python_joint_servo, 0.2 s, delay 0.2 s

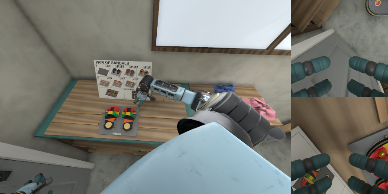R joints 12 45 -25 97 45 -76 -87, 470 -306 927, 20 8 -98, -34 94 1, 22, tips 19 -19 109, 19 19 109, -19 19 109, -19 -19 109. L joints -18 8 13 128 13 -101 -6, 343 315 962, 17 0 -98, -98 0 -17, 22, tips 19 19 109, 19 -19 109, -19 -19 109, -19 19 109. Torso joints 874. Base. Head -40 53. Camera 109 -48 1565, 46 -39 -80, -64 -77 0
right.servo_j([0.206, 0.782, -0.436, 1.693, 0.789, -1.335, -1.524])
right.gripper.move(0.022)
right.move_thumb(0.019, -0.019, 0.109)
right.move_index(0.019, 0.019, 0.109)
right.move_middle(-0.019, 0.019, 0.109)
right.move_ring(-0.019, -0.019, 0.109)
left.servo_j([-0.321, 0.139, 0.227, 2.231, 0.232, -1.761, -0.098])
left.gripper.move(0.022)
left.move_thumb(0.019, 0.019, 0.109)
left.move_index(0.019, -0.019, 0.109)
left.move_middle(-0.019, -0.019, 0.109)
left.move_ring(-0.019, 0.019, 0.109)
torso.move(0.874)
base.move(0.000, 0.000, 0.000)
head.move(-0.697, 0.926)

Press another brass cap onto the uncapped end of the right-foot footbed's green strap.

right.servo_j([-0.060, 1.000, -0.196, 1.675, 0.949, -1.195, -1.502])
left.servo_j([-0.320, 0.139, 0.226, 2.232, 0.230, -1.762, -0.097])
left.gripper.move(0.021)
left.move_middle(-0.019, -0.018, 0.109)
left.move_ring(-0.019, 0.018, 0.108)
head.move(-0.695, 0.926)
